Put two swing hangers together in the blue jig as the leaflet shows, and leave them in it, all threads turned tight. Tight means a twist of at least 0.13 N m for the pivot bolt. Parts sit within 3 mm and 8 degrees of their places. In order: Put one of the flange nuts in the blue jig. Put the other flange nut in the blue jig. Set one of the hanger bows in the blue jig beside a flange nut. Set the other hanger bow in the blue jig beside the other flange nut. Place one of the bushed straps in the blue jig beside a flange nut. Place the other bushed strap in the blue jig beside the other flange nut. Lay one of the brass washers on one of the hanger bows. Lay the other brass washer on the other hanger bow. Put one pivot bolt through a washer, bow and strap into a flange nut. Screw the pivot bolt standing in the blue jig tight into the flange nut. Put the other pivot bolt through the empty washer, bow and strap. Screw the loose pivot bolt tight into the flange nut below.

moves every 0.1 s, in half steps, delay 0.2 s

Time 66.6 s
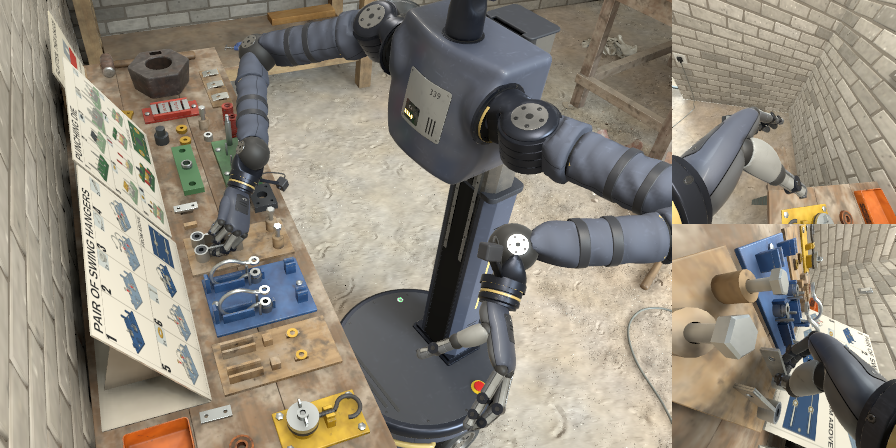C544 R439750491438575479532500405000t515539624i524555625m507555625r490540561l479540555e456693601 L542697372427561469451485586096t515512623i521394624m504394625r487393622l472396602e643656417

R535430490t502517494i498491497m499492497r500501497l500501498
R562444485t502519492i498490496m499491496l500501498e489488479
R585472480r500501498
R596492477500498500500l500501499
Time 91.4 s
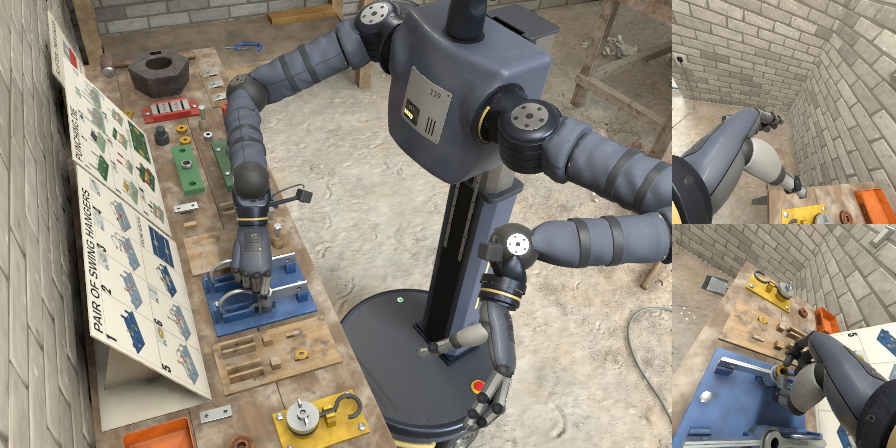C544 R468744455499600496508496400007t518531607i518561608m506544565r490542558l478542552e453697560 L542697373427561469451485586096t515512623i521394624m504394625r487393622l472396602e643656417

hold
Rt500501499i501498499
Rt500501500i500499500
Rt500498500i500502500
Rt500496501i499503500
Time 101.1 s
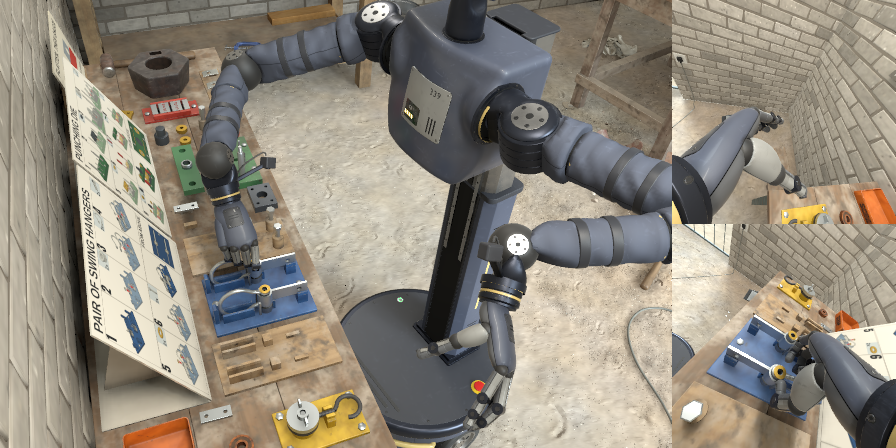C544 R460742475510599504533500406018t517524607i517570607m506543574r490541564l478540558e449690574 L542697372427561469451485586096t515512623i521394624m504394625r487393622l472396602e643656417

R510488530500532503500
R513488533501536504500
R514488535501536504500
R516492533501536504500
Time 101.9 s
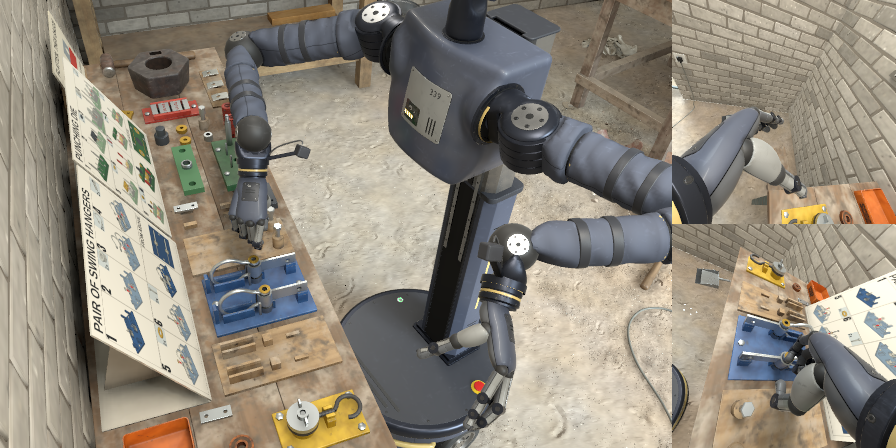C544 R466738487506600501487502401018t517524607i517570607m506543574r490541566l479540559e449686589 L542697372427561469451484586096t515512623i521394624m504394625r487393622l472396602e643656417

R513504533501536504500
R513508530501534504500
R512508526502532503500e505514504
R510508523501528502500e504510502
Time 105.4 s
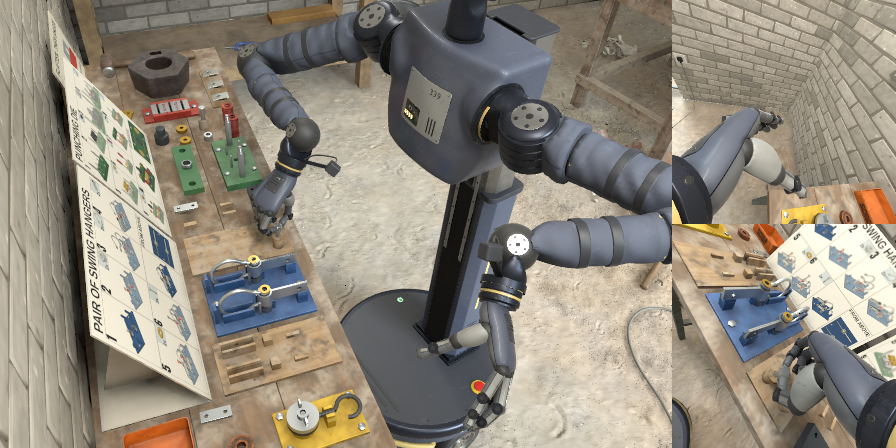C544 R472747502500600500435501424005t518532606i518560607m506544573r490540565l479539558e455697595 L542697372427561469451485586096t515512623i521394624m504394625r487393622l472396602e643656417

R500462500m500500497l500500498
R500456500m500500497r500500497l500500498e488476494
R500458500500498500500
R497468492500490500500m500500497r500501497l500501498
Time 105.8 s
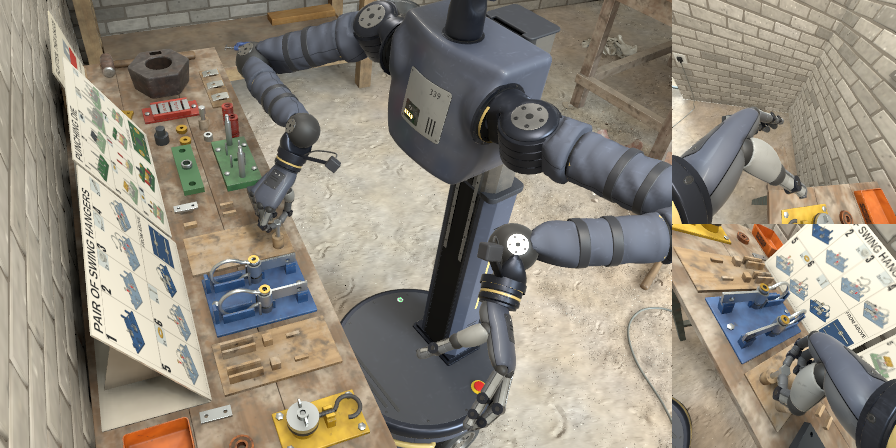C544 R472742502500600500435500424004t518533606i518560608m506544569r490540561l479539555e454696595 L542697372427561469451485586096t515512623i521394624m504394625r487393622l472396602e643656417

R493478485500480500500
R491484479500472500500m500500497l500501498
R490484477500468500500m500501498r499501499l500501499
R490484475502464499500
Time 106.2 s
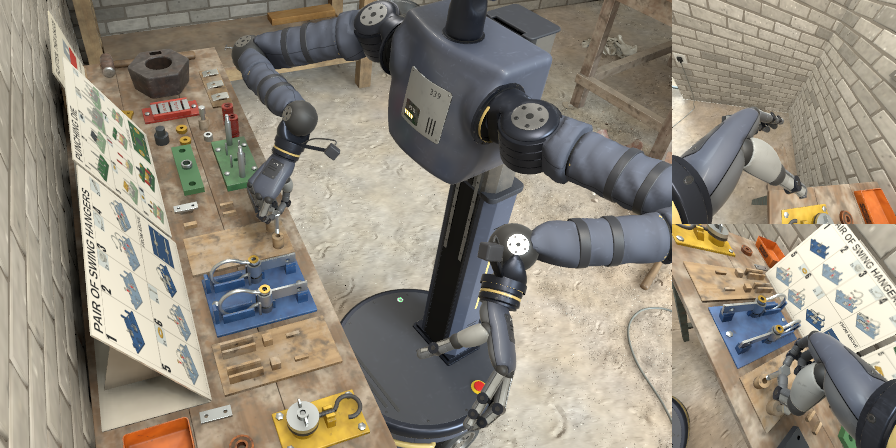C544 R471736500500600500441500419004t518533606i518560608m506544565r491541558l479540553e452691594 L542697372427561469451485586096t515512623i521394624m504394625r487393622l472396602e643656417

R490482475500464500500
R489484473500464500500m500501499r500501499l500501499
R490486475499464498500
R490488475499466498500
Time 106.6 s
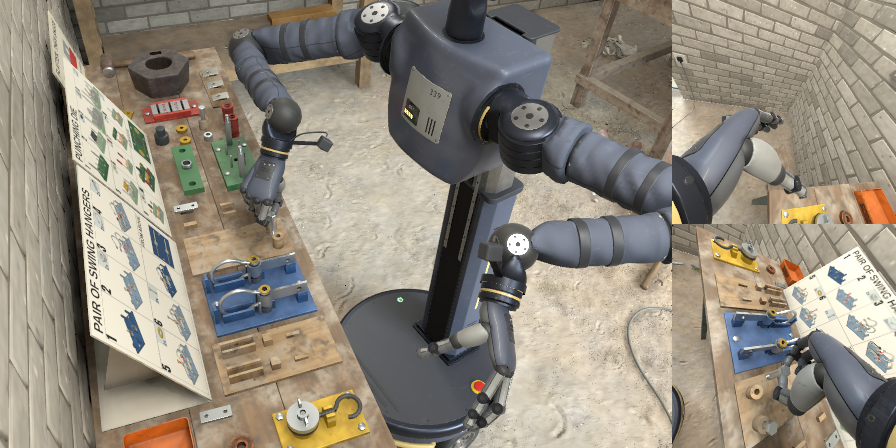C544 R469732495500600501463501407004t518533606i518560608m506545563r490542557l478541552e451687593 L542697372427561469451485586096t515512623i521394624m504394625r487393622l472396602e643656417

R490492475500466500500
R490494475500464500500
R490494475500464500500e491482479
R489492473499464498500
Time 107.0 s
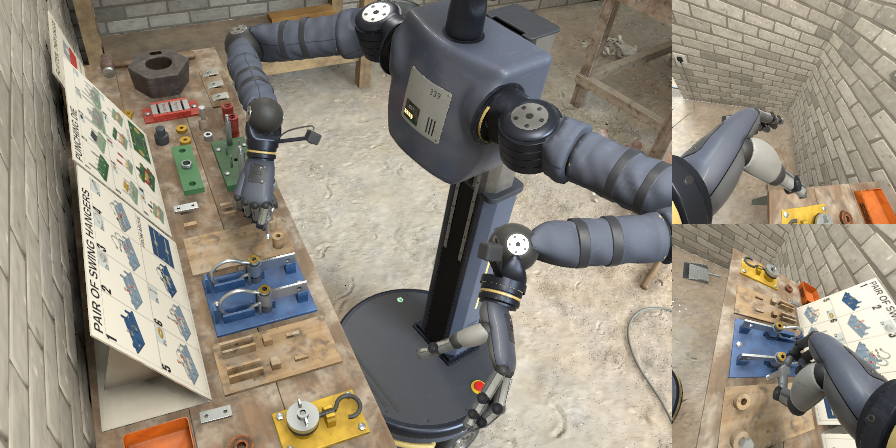C544 R467730489500600501488501401005t518533606i518560608m506545563r490542556l478542551e449683591 L542697373427561469451485586096t515512623i521394624m504394625r487393622l472396602e643656417

R489494473499466498500
R490498475500466500500
R490500477500466500500
R491502479500470500500
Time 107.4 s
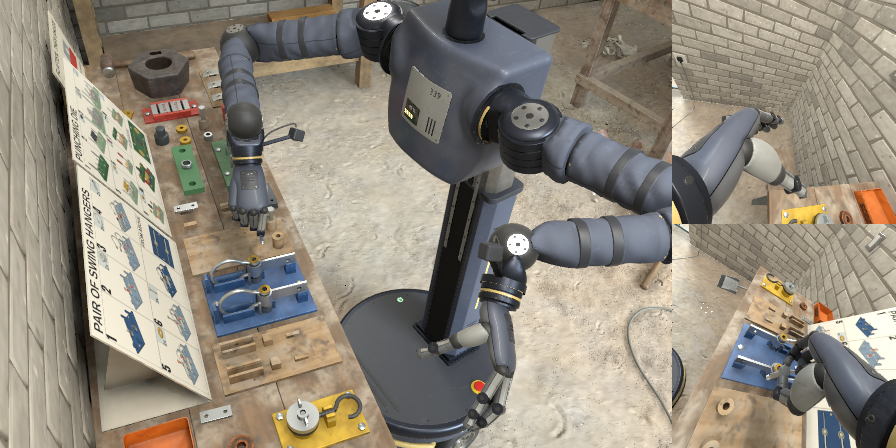C544 R465729483501600501515501401005t518533606i518560608m506545563r490542556l478542551e447681585 L542697372427561469451485586096t515512623i521394624m504394625r487393622l472396602e643656417

R493502480500472500500
R494502482500476500500
R495502484500480500500
R496502488498482501500
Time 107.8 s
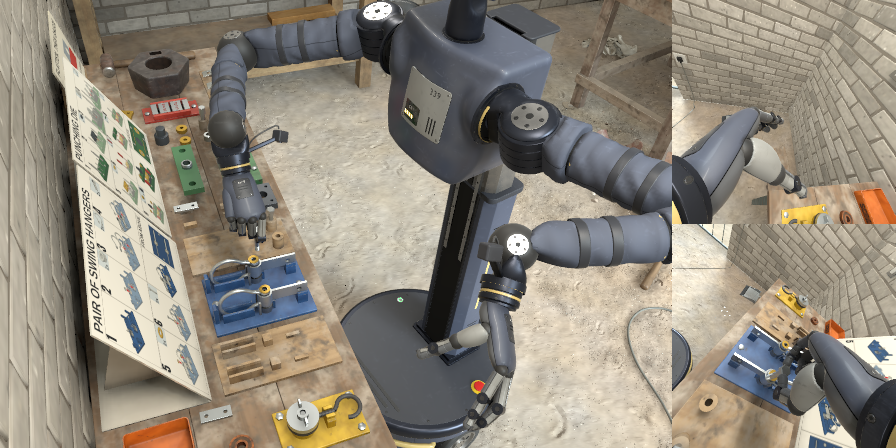C544 R463729479500600501537501407005t518533606i518560608m506545563r490542556l478542551e447682578 L542697372427561469451485586096t515512623i521394624m504394625r487393622l472396602e643656417

R495500491500486500500
R497500492500490500500
R498500494500492500500
hold
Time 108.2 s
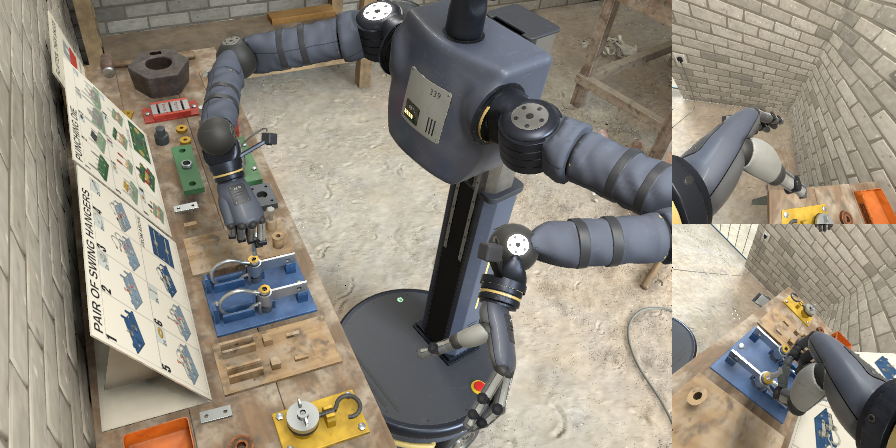C544 R461729476500600501549501413005t518533606i518560608m506545563r490542556l478542551e447683574 L542697372427561469451485586096t515512623i521394624m504394625r487393622l472396602e643656417

hold
hold
hold
hold
R498504501498500497500
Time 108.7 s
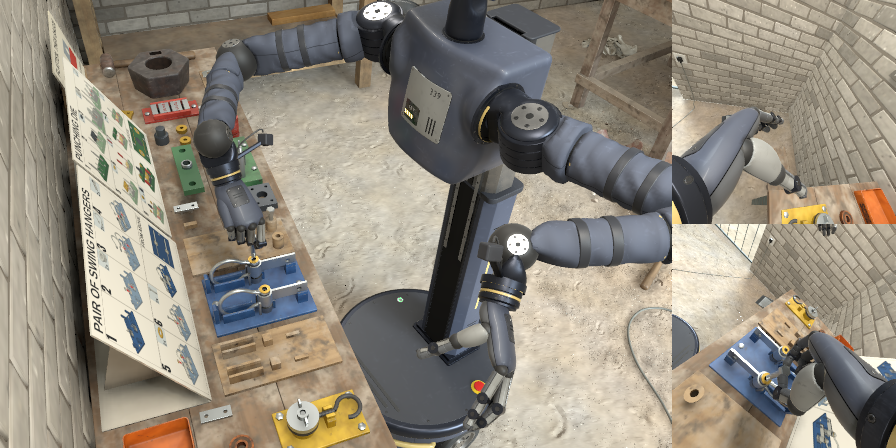C544 R461729475500600501552501415005t518533606i518560608m506545563r490542556l478542551e447683572 L542697372427561469451485586096t515512623i521394624m504394625r487393622l472396602e643656417

R497508502495500496500
hold
hold
R500502500
R502506499
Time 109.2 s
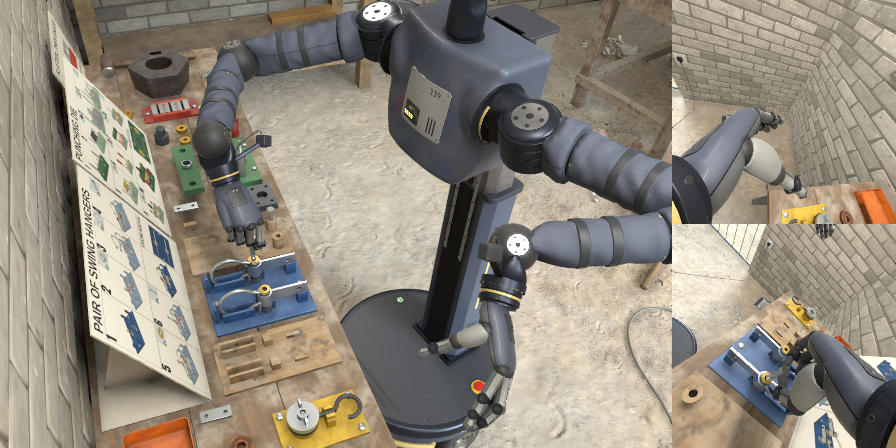C544 R461731475502600499552498415005t518533606i518560608m506545563r490542556l478542551e447684574 L542697372427561469451485586096t515512623i521394624m504394625r487393622l472396602e643656417

R502508499
R500508500
R498506501
hold
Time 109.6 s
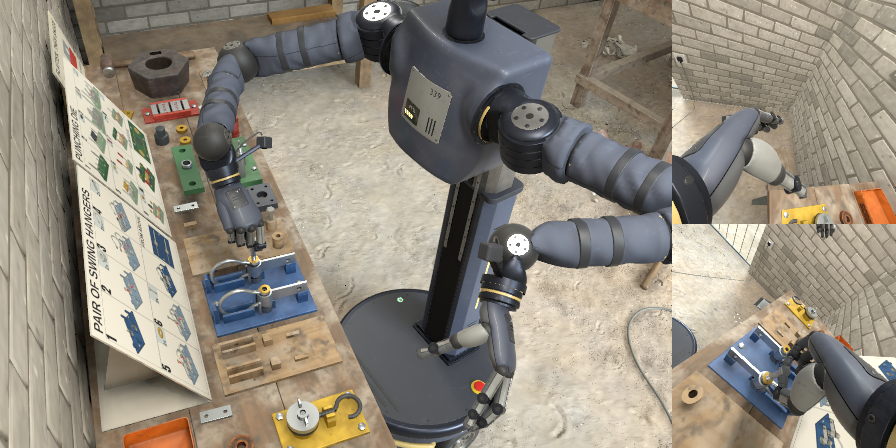C544 R461732475502600499552498415005t518533606i518560608m506545563r490542556l478542551e447685573 L542697372427561469451484586096t515512623i521394624m504394625r487393622l472396602e643656417

hold
hold
R500504500t500505498i502492496r500501500
R500508500
R502512499
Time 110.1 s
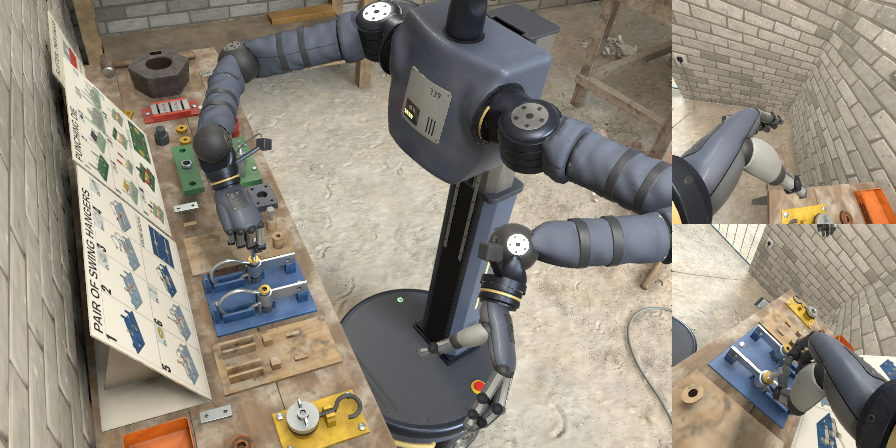C544 R461732475502600499552498415005t518533606i518560608m506545563r490542556l478542551e447685573 L542697372427561469451484586096t515512623i521394624m504394625r487393622l472396602e643656417

R502514499
R501520502
R501524502
R500526500e502506499
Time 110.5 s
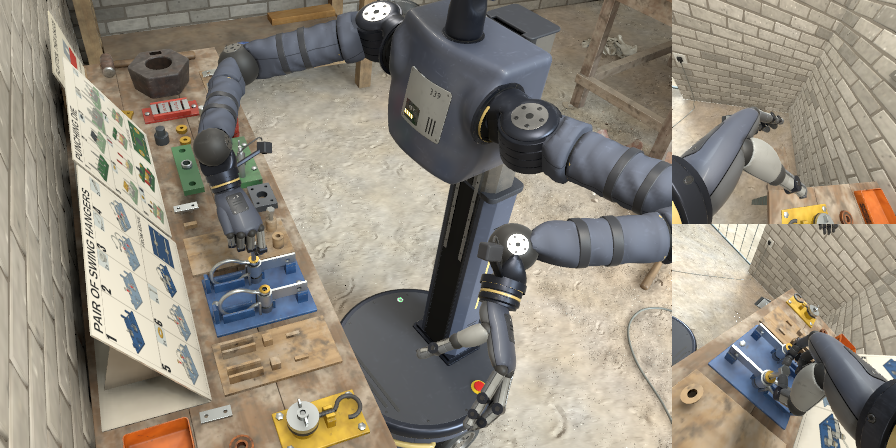C544 R461735475502600499552498415005t517533606i519559608m506545563r490543556l478542551e448686573 L542697372427561469451485586096t515512623i521394624m504394625r487393622l472396602e643656417

R500526500
R500520500
R500514500
R500510500
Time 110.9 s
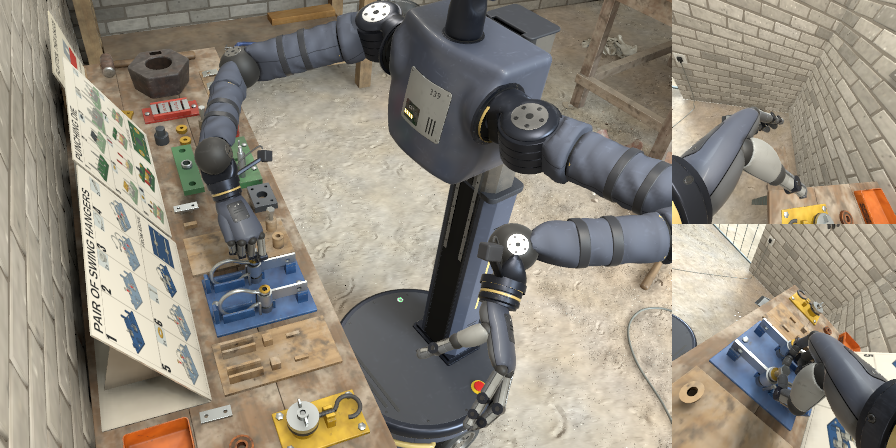C544 R461740475502600499552498415005t517533606i519559608m506545563r490543556l478542551e448688573 L542697372427561469451484586096t515512623i521394624m504394625r487393622l472396602e643656417

R501508502
hold
R500502500
hold
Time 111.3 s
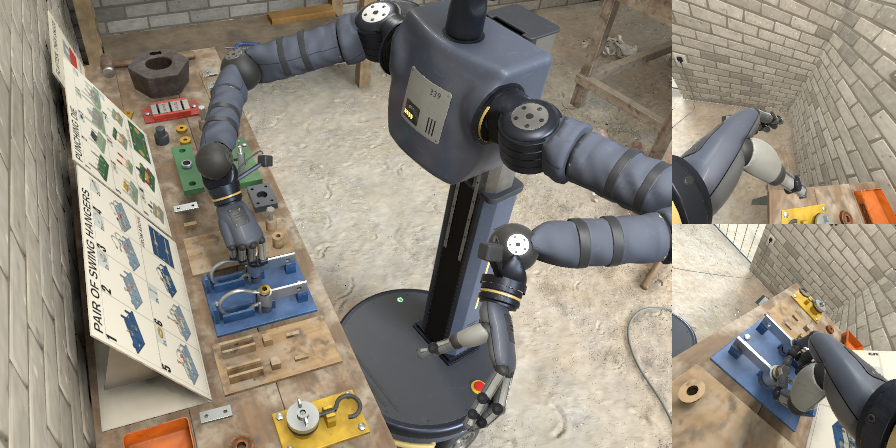C544 R461743475502600499552498415005t517533606i519559608m506545563r490543556l478542551e449689573 L542697372427561469451485586096t515512623i521394624m504394625r487393622l472396602e643656417

hold
R500502500501508502500
R500502500502520503500
R498502501502544503500
R500502503501568502500e505512529
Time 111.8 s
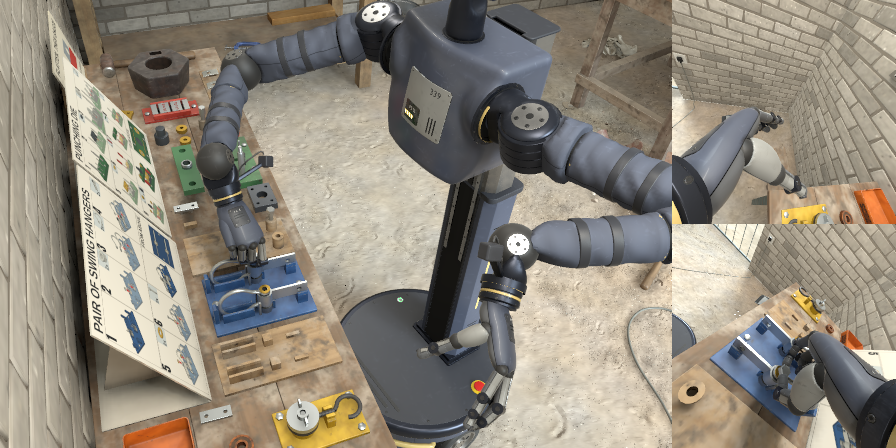C544 R461743475501600499551499414005t517533606i519559607m506545563r490543556l478542551e449689573 L542697372427561469451485586096t515512623i521394624m504394625r487393622l472396602e643656417

R500502503500582500500e520552530
R501502502500590500500e539592515
R500502503500598500500e545594496
R498502501498604501500
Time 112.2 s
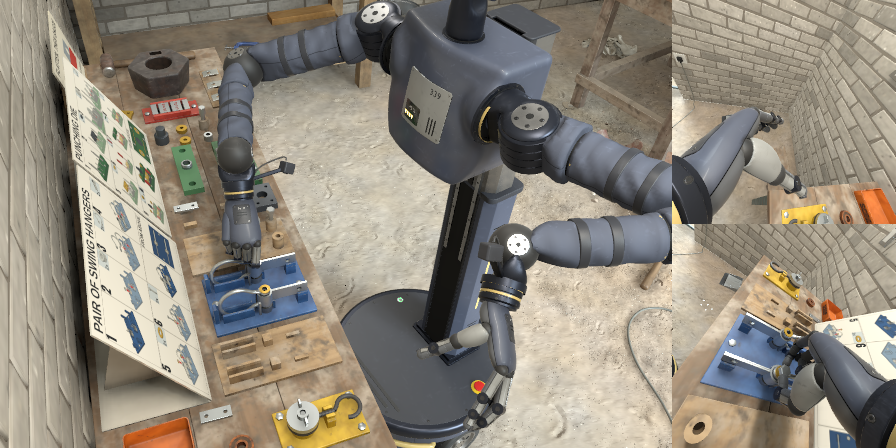C544 R461743475500600500509500400005t517533606i519559607m506545563r490543556l478542551e450693578 L542697373427561469451484586096t515512623i521394624m504394625r487393622l472396602e643656417

R498502501498594501500
R498500501500556503500
R498502501501520502500
hold
